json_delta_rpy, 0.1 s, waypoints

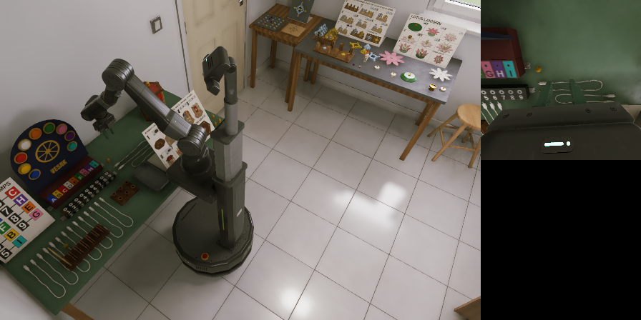R 582 111 155, 0 -1 -100, 6 -100 1, 34. Base. Camera -686 750 1469, 33 -53 -78, -84 -54 1

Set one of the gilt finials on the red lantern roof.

{"arm": {"position": {"x": -9.2, "y": 79.0, "z": -74.9}, "rotation": {"roll": 0.6, "pitch": -0.1, "yaw": -0.5}}, "base": {"forward": 0.4, "left": 0.5, "turn_left": 0.0}}
